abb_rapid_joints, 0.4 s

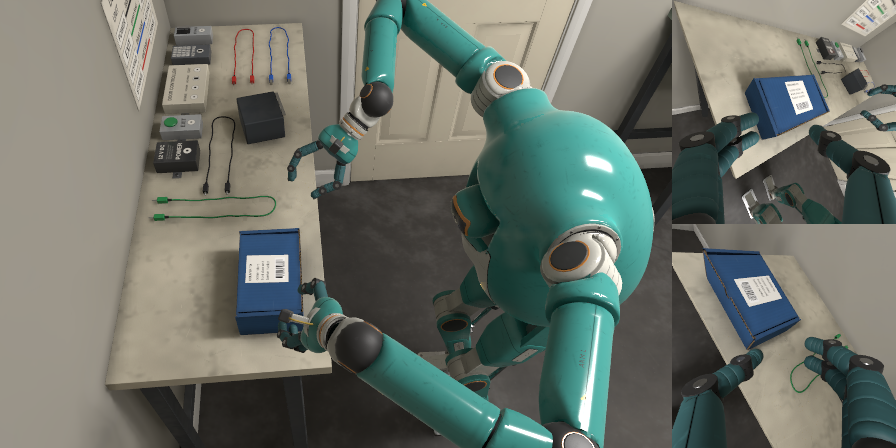R joints 109 79 -85 136 52 -54 122, 498 -114 177, 67 35 -65, 73 -48 49, 45, tips 0 -32 145, 12 31 147, -12 30 146. L joints 71 87 -45 108 116 -48 105, 534 203 187, 38 -66 -64, -43 -74 51, 55, tips 0 37 146, 12 -36 147, -12 -36 147. Torso joints 448. Base. Camera 520 691 1047, -7 -62 -78, -100 10 1
T_ROB_R: MoveAbsJ [109.0,79.3,-84.8,136.2,52.4,-53.8,122.2], vmax, fine, tool0;
T_ROB_R: g_MoveTo 45.0;
T_ROB_R: Set_thumb [0.0,-31.7,145.1];
T_ROB_R: Set_index [11.5,30.7,146.7];
T_ROB_R: Set_middle [-11.5,30.2,146.4];
T_ROB_L: MoveAbsJ [70.6,86.5,-44.6,108.4,115.6,-48.1,105.1], vmax, fine, tool0;
T_ROB_L: g_MoveTo 55.2;
T_ROB_L: Set_thumb [0.0,36.6,145.7];
T_ROB_L: Set_index [11.5,-35.7,147.0];
T_ROB_L: Set_middle [-11.5,-35.7,146.5];
Set_torso [448.3];
Set_base [0.0,0.0,0.0];

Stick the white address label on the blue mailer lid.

Stop;
